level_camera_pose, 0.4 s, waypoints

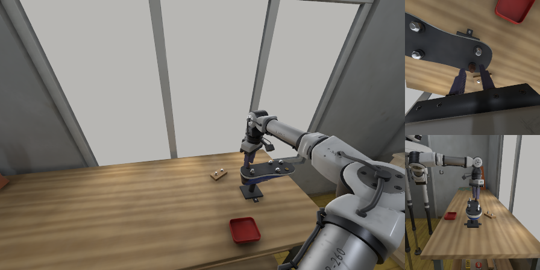R 221 434 511, 0 100 0, -76 0 -65, 31. Base. Camera 628, 0 49 87, 100 0 0
R555608378500600500424500435031 B500500500

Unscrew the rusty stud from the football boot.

R555612378501600500423500436031
